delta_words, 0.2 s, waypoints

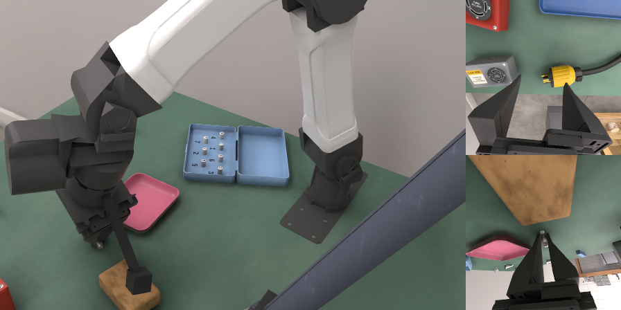R -142 501 421, -33 88 35, -73 0 -68, 13. L -416 401 235, -2 100 -3, -59 -4 -81, 75. Camera 1314, 5 63 78, 100 -8 0

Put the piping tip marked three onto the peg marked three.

R right 8 up 13 away 5 tipnear 1 ccw 1 tipright 2 close 1
